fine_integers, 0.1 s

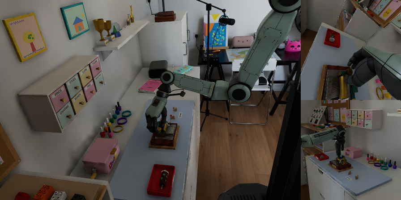R 585 -40 965, 0 0 -100, 65 76 0, 35, tips 19 29 149, 31 83 150, 9 83 150, -13 48 79. Camera 500 873 1658, 11 -86 -49, -99 -5 -12
58544,-3969,96538,10785,29477,-34,3488,1871,2911,14891,3086,8314,14986,857,8303,14951,-1327,4842,7921

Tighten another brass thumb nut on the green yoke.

58618,-4041,96328,10811,29485,-32,3358,1971,3111,14891,3111,8358,14920,774,8342,14888,-1330,4841,7931
